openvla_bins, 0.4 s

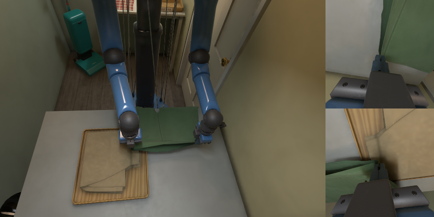R -150 174 865, -10 57 82, -99 5 -16, 5. L 180 167 918, -11 57 82, -12 -82 56, 3. Base. Camera 937, 10 -56 -82

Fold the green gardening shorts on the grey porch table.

128 128 128 128 128 128 4 128 128 128 128 128 128 2 140 128 128
